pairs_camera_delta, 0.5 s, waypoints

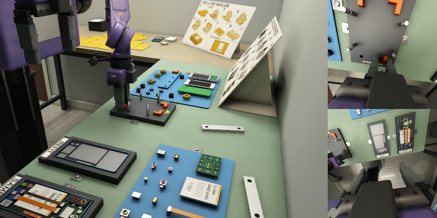R -226 -118 539, -4 89 46, -34 42 -84, 94. L -134 -21 863, -4 89 46, -32 42 -85, 24. Base. Camera 411, 4 -89 -46

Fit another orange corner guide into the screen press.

R: position x=+0 y=+0 z=+0 | L: position x=+0 y=+3 z=+1 grip=+11 | base forward=+0 left=+0 turn_left=+0.0
